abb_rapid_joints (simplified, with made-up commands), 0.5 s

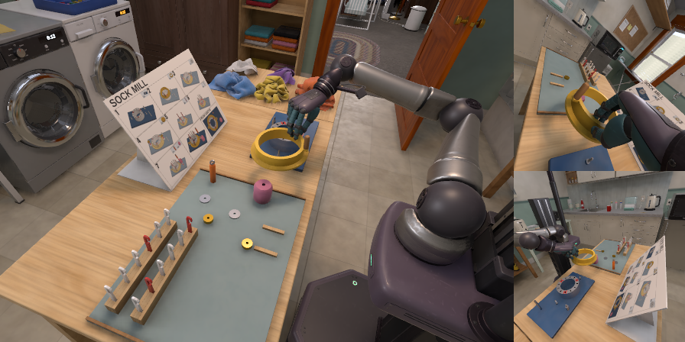R joints 93 82 101 94 -33 73 -64, 446 -170 153, 12 29 -95, 43 85 31, 5, tips 15 35 123, 24 55 126, 7 55 126, -11 43 56, -22 42 51. Torso joints 533. Base. Camera 286 516 624, 28 -69 -67, -90 -43 7
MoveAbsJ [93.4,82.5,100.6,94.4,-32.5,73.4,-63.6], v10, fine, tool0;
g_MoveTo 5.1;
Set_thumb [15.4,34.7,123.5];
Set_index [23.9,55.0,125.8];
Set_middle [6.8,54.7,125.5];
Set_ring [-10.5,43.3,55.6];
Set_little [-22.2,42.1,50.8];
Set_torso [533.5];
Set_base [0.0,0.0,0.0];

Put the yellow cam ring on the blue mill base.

MoveAbsJ [82.5,85.2,98.5,56.6,-33.8,94.9,-79.7], v400, fine, tool0;
g_MoveTo 0.0;
Set_thumb [17.3,50.3,118.2];
Set_index [21.8,45.0,121.9];
Set_middle [5.8,46.6,120.8];
Set_ring [-10.3,42.7,55.6];
Set_little [-21.8,42.0,50.8];
Set_torso [534.8];
Set_base [0.1,-0.2,0.0];
